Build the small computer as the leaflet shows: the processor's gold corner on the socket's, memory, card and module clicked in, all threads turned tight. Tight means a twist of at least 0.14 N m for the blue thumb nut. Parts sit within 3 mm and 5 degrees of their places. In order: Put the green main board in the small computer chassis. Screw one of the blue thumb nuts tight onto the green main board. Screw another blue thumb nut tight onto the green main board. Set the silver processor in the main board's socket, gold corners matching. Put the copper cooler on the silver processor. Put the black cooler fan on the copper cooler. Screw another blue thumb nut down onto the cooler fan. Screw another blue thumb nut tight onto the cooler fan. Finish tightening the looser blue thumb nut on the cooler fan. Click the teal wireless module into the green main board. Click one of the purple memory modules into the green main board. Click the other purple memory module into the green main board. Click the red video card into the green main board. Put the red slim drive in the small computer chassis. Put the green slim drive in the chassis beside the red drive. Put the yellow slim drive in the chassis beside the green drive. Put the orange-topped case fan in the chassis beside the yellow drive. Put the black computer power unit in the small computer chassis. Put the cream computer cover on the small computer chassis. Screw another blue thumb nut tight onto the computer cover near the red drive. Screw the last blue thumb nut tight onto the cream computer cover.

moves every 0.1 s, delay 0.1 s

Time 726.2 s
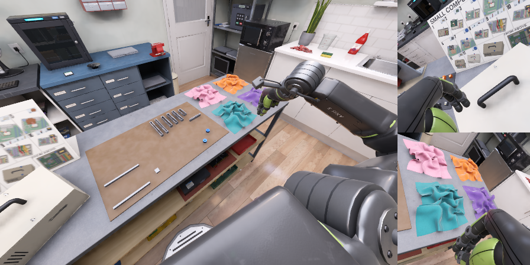C548 R562587355500600500511500599000t515543623i524550625m506551626r490541560l479540555e618560286 L357585244500600500589500455040t515480624i523426626m506426625r490460566l479461560e384559159 E472548

R466523503500494500500t501485501i501513502m500510500l501499503
R461526504500493500500t501479501i500519501m500522502l500498503
R460528504500493500500t500483500i500516499m500516500r500500502l500499503
R461528504500493501500i499511498m500510499r500500502
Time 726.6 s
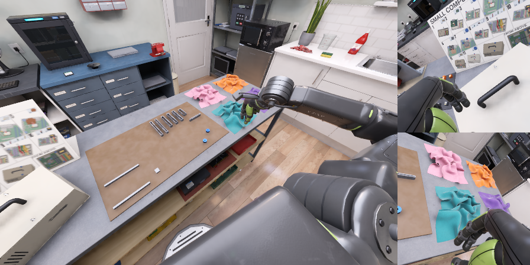C548 R546598356501600499500501600029t516524625i524567626m506569627r490541563l479539558e614551297 L357585244500600500589500455040t515480624i523426626m506426625r490460566l479461560e384559159 E472548

R460528504500492501500t499497500i499505499r500500502l500500502
R460527503500492500500r500500502e474487536
R461527503501493500500m500501500
R461528503501493501500r500499501
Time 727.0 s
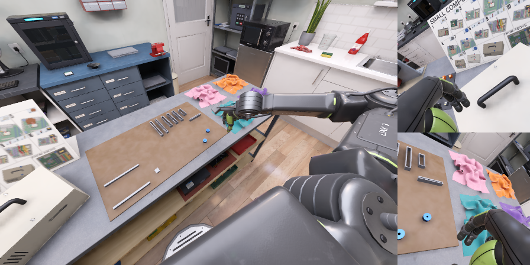C548 R528611358501600499489501599036t515521625i524572625m506572625r490541565l478539560e602545312 L357585244500600500589500455040t515480624i523426626m506426625r490460566l479461560e385559159 E472548

R462527503500493501500
R466527502500494501500
R477524501
R488519499
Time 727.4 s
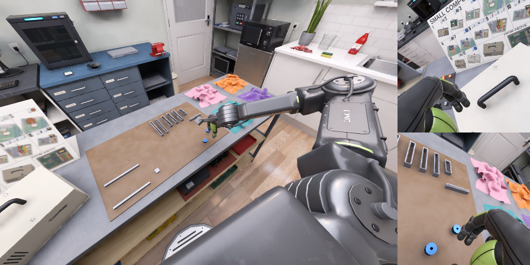C548 R514623359500600499481501598036t515521625i524572625m506572625r490540566l479539560e589545323 L357585243500600500589500455040t515480624i523426626m506426625r490460566l479461560e385559159 E472548

R496510498
hold
R502499500500499500500
hold
